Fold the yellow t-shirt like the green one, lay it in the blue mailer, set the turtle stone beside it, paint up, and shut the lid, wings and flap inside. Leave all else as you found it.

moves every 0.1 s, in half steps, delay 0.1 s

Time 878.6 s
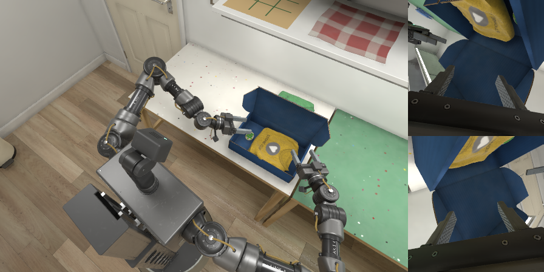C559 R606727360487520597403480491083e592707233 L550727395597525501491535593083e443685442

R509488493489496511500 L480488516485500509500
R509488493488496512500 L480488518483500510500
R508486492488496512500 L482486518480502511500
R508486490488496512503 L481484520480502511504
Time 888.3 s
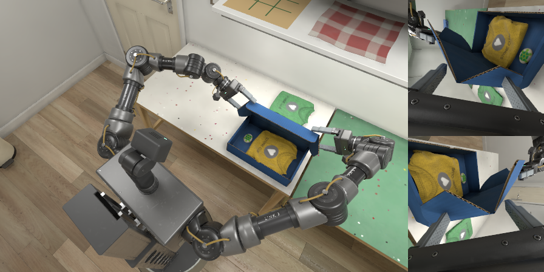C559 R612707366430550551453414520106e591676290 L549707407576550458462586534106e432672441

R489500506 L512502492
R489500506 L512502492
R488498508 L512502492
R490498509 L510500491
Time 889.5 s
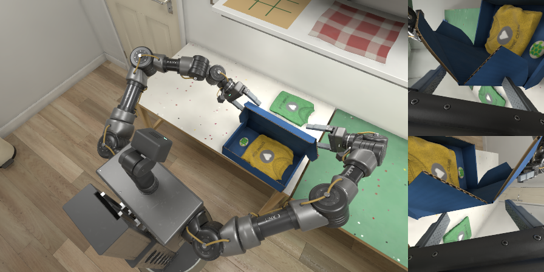C559 R608707368430550551453414520107e591674289 L553707404575550458462586534106e436671440

R497500503
hold
L503500497
hold
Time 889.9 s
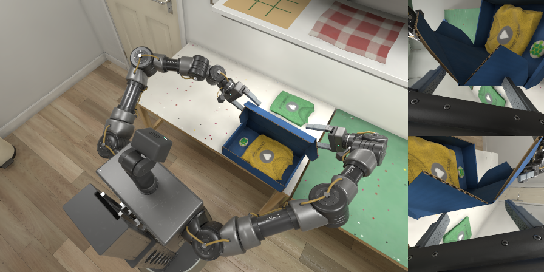C559 R608707369430550551453414520107e591674289 L553707404575550458462586534107e436671440

hold
hold
R513496501 L495498513
R531494498501500503496 L488494530499500497497
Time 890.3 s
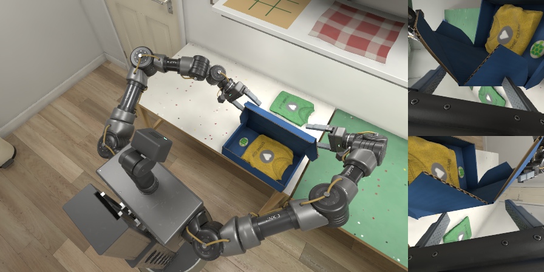C559 R609707369430550551453414520106e591675290 L553707404575550458462586534107e436671440

R547494487498506504500 L479494545498498499500
R549494477495510507493 L473494549497496501494e466498510
R545492471494514508500 L469492550496494500500e461498510
R537492472494516510495e508518490 L466490546493492501495
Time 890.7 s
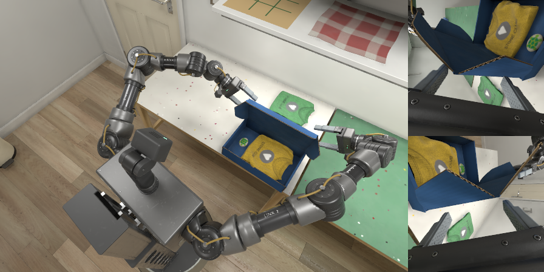C559 R619705365431549554458413525099e591679295 L548705414576550459461586532101e429672442

R527490477493518512500e507506477 L468490536490488502500
R521492481493520512495e506498474 L470488525488484504494
R519492480493522512500 L472488516486480503500
R517492479490522513494 L470490516486478503494
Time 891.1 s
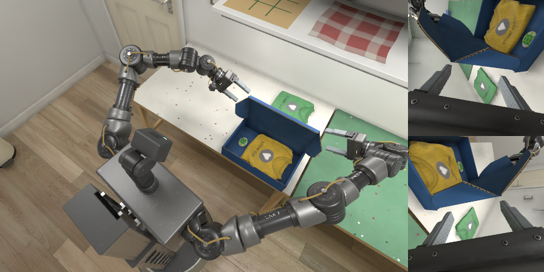C559 R623704361435546560468411534089e593679290 L542704420579548462457588522090e421672444

R515490480490522513500 L472490516485478505500
R511490483490524513494 L474488515483478504493
R510492482490524513500 L478490512482478506500
R508492482489524515494 L479492509482476506493
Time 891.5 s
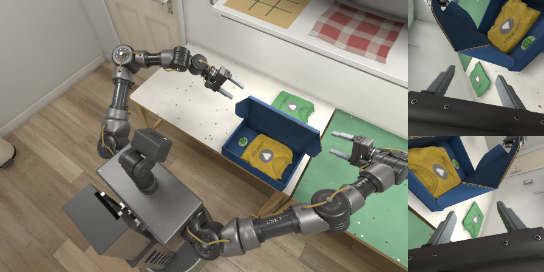C559 R626702357441545567483412544077e593677282 L537702423583546470453588504077e414673445

R505492483489526515500 L484490506482476506500
R502490486489526515496 L487490505481474505497
R499492487489526515500 L492490503481474505500
R496492488489528517497 L494492500481474505497
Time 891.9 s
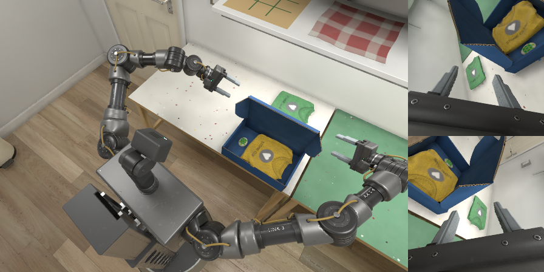C559 R627701354449544574502415552067e593675273 L533700424586546479450585483067e410672445

R495492487489528517500 L497492497481474505500
R495490485489526517497 L495492496481474505497
R495490485489528517500 L493492495481474505500e500476489
R495490487489528517497 L493490495481472505497e501472487
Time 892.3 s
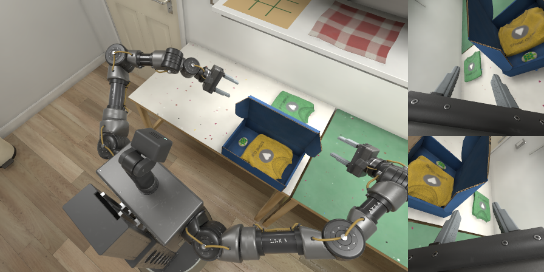C559 R626699351460545580526421556061e594678262 L532698424588547490453579460061e410669444

R494490484489528517500 L494490493481472505500
R494490482487528516496 L492490492481472505497
R495492485487528516500 L492494492480472507500
R495492487489528517497 L492494492480472507497
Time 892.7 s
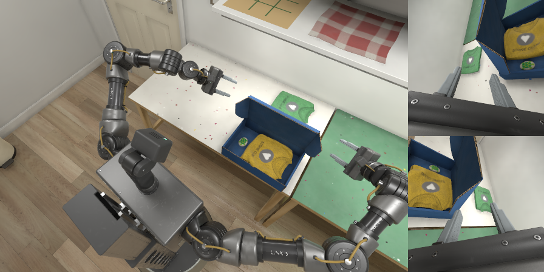C559 R625697348472548583546431556054e594682252 L531696422587550501461570440055e411664441

R495494487489528517500 L491494490481472505500
R495496485489528517497 L491494490481474505497
R495496487489528517500 L491496490481474505500
R496498490489528517500 L491500490480472507500
